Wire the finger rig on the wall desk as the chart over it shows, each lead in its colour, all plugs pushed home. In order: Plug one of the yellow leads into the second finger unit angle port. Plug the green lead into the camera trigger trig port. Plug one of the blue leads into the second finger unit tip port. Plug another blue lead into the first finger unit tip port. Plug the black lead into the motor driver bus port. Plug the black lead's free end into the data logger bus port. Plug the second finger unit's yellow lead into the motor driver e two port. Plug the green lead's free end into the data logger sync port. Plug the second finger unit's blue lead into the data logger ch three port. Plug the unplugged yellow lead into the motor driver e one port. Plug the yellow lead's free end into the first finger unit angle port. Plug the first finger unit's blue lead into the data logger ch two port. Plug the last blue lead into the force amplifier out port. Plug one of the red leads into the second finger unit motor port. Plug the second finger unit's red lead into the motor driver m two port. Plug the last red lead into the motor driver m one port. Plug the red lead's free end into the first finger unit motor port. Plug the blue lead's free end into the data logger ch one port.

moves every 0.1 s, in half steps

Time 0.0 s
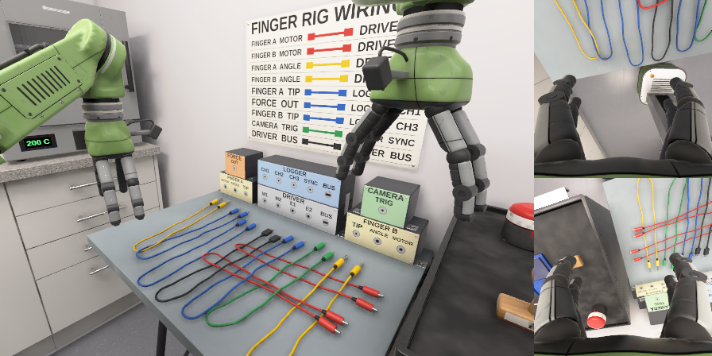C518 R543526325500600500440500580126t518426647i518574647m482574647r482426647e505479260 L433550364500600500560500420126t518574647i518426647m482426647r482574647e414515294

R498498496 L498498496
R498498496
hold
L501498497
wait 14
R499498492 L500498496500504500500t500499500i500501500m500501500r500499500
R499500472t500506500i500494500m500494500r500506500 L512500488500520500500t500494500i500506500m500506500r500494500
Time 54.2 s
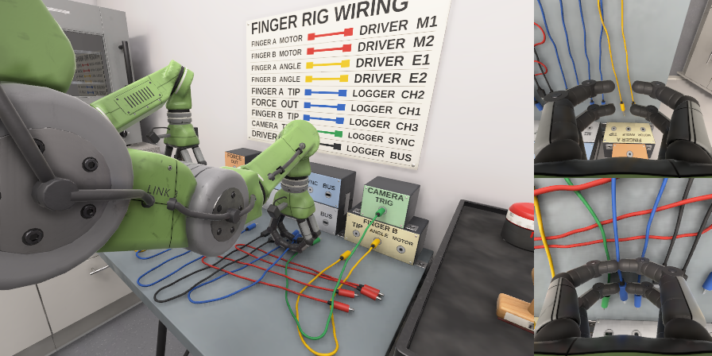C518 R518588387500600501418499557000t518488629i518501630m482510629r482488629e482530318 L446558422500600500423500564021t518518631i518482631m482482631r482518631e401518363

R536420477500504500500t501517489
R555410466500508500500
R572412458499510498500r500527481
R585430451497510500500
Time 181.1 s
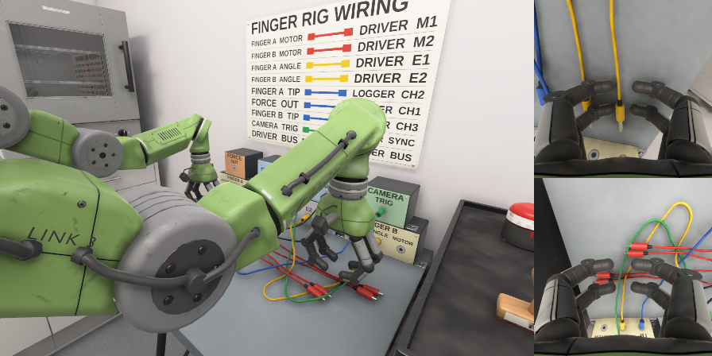C518 R535576349500600500424500565021t519482631i518518631m482518631r482482631e480532297 L452592448502600499412503547021t518518631i518481630m482482631r482518631e410531383

hold
hold
hold
L500502497501498502500
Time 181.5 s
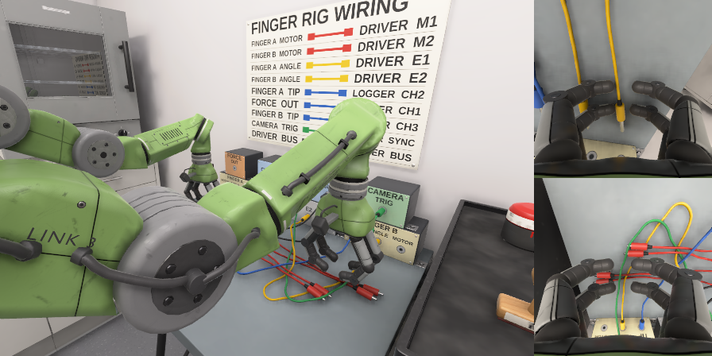C518 R535576349500600500424500565021t519482631i518518631m482518631r482482631e480532297 L452592449500600500412500547021t518518631i518481630m482482631r482518631e411531383

L500504494t500497500i500503500m500503500r500497500
Lt500495500i500505500m500505500r500495500
L499502496500498500500m500505500
Lt500496500i500505500m500505500r500495500
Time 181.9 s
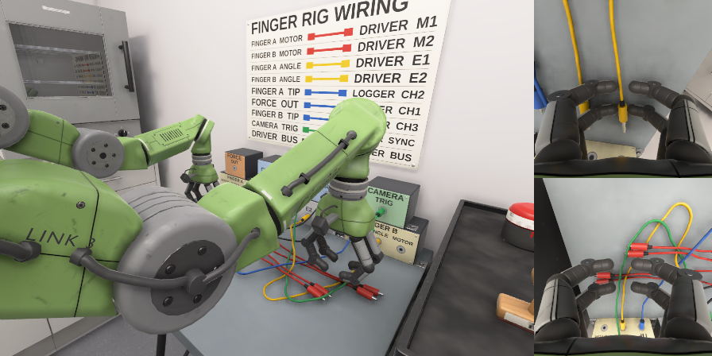C518 R535576349500600500424500565021t519482631i518518631m482518631r482482631e480532297 L452592448499600500411499546012t518514631i518486630m482486630r482514631e411531383

Lt500497500i500505500m500505500r500495500
Lt500497500i500505500m500499500r500501500
Lt500497500i500505500m500499500r500501500
Lt500496500i500505500
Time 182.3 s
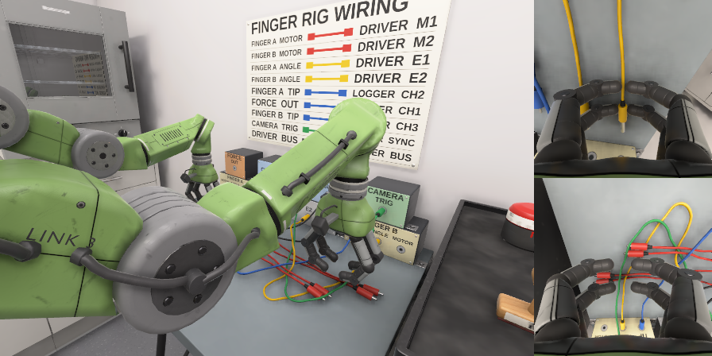C518 R535576349500600500424500565021t519482631i518518631m482518631r482482631e481532297 L452592448500600501411499546003t518510630i518491630m482487630r482514631e411531383

Lt500496500i500505500
Lt500496500i500505500
Lt500496500i500505500
Lt500498500i500503500
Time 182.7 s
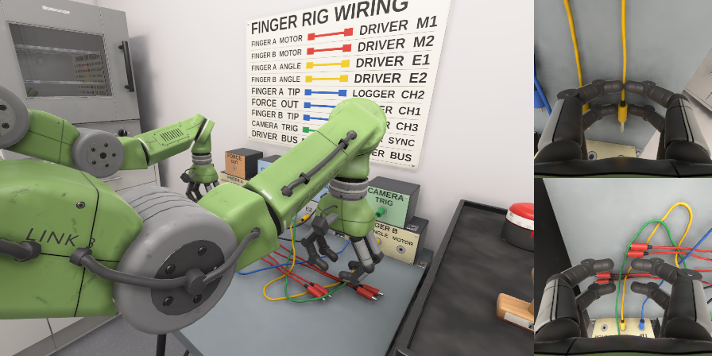C518 R535576349500600500424500565021t519482631i518518631m482518631r482482631e481532297 L452591448499600500411499546000t518508632i518493632m482486631r482514631e411531383

Lt500494495i500511493m500511494r500489494
Lt500487490i500520485m500521487r500479487
Lt500482485i500527477m500526480r500473480
Li500526479m500525483r500475482
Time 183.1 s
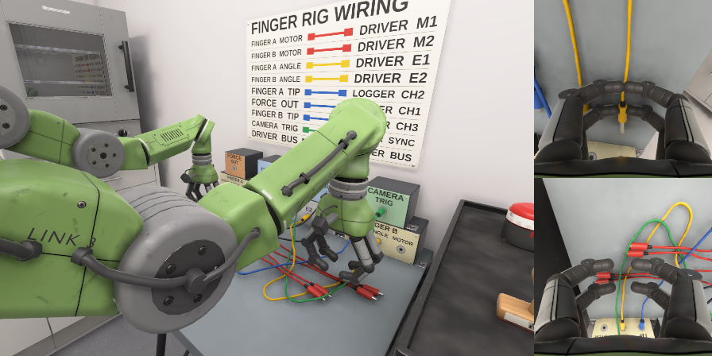C518 R535576349500600500424500565021t519482631i518518631m482518631r482482631e481532297 L452592448499600500411499546000t519507630i518495630m482489629r482511629e411531383

Lt500483487
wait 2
L500480497
L502460496
L511444488502502499500
